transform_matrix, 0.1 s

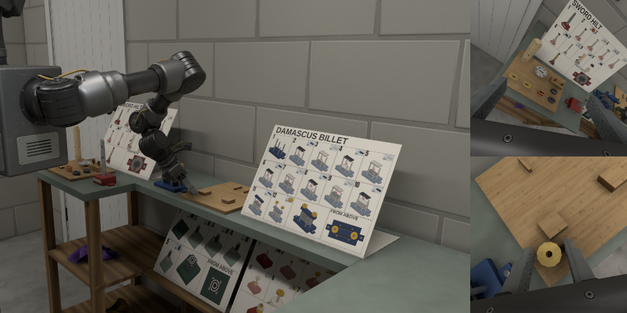R 523 -294 849, 48 -38 -79, -63 -78 0, 42. L 351 427 1175, 73 -23 -64, 2 -93 36, 110. Base. Camera -618 -1226 1306, 81 54 -23, 56 -83 1
right matrix: 0.614 -0.629 0.477 0.523 -0.500 -0.778 -0.382 -0.294 0.611 -0.004 -0.792 0.849; gripper: 0.042
left matrix: 0.684 0.020 0.730 0.351 0.273 -0.934 -0.230 0.427 0.677 0.356 -0.644 1.175; gripper: 0.110
base: 0.000 0.000 0.000

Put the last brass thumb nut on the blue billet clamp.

right matrix: 0.615 -0.628 0.477 0.523 -0.499 -0.778 -0.381 -0.294 0.610 -0.004 -0.792 0.849; gripper: 0.002
left matrix: 0.684 0.020 0.730 0.351 0.273 -0.934 -0.230 0.426 0.677 0.356 -0.644 1.175
